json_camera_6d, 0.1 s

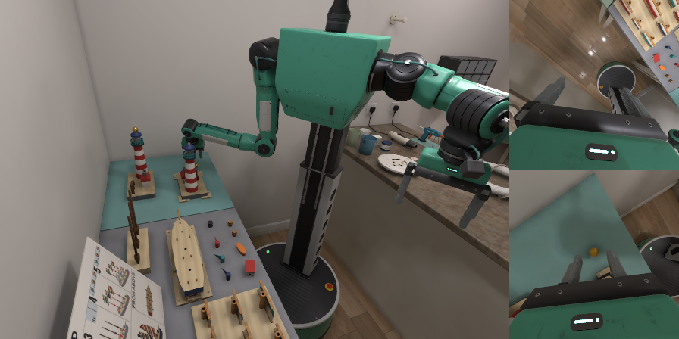R -322 -77 1480, -6 59 81, 100 7 3, 48. L 370 83 571, -7 86 50, -82 -34 46, 110. Base. Camera 782, 7 -86 -50
{"right": {"position": [-0.322, -0.077, 1.480], "rotation": [0.037, -0.805, 0.593, 0.997, 0.067, 0.028], "gripper": 0.048}, "left": {"position": [0.370, 0.083, 0.571], "rotation": [-0.571, 0.380, -0.728, -0.818, -0.340, 0.464], "gripper": 0.110}, "base": [0.000, 0.000, 0.000]}

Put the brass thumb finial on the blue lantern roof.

{"right": {"position": [-0.324, -0.056, 1.493], "rotation": [0.109, -0.803, 0.585, 0.994, 0.107, -0.038], "gripper": 0.048}, "left": {"position": [0.369, 0.083, 0.571], "rotation": [-0.571, 0.379, -0.729, -0.818, -0.339, 0.464], "gripper": 0.110}, "base": [0.000, 0.000, 0.000]}
